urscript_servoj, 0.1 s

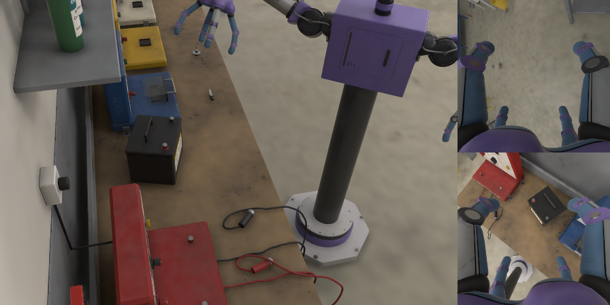R joints 34 111 110 -110 105 -42, 477 -544 508, 54 -13 -83, -78 -46 -43, 179, tips 0 -100 179, 99 0 179, 0 99 179, -99 0 179. L joints 25 115 135 -114 88 -69, 474 417 384, 55 20 -81, 10 -98 -18, 195, tips 0 110 179, 110 0 179, 0 -110 179, -110 0 179. Camera 1775 34 1355, -67 -24 -70, -37 93 3
servoj([0.5967, 1.9295, 1.9164, -1.9230, 1.8311, -0.7244]) # right
rq_move(21) # right
set_thumb([0.000, -0.100, 0.179]) # right
set_index([0.099, 0.000, 0.179]) # right
set_middle([0.000, 0.099, 0.179]) # right
set_ring([-0.099, 0.000, 0.179]) # right
servoj([0.4280, 1.9996, 2.3552, -1.9829, 1.5411, -1.2094]) # left
rq_move(0) # left
set_thumb([0.000, 0.110, 0.179]) # left
set_index([0.110, 0.000, 0.179]) # left
set_middle([0.000, -0.110, 0.179]) # left
set_ring([-0.110, 0.000, 0.179]) # left

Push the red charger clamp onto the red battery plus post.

servoj([0.5567, 1.8681, 1.8632, -1.8224, 1.7433, -0.5735]) # right
rq_move(38) # right
set_thumb([0.000, -0.094, 0.178]) # right
set_index([0.089, 0.000, 0.178]) # right
set_middle([0.000, 0.089, 0.178]) # right
set_ring([-0.089, 0.000, 0.178]) # right
servoj([0.4297, 1.9943, 2.3551, -1.9877, 1.5472, -1.2123]) # left
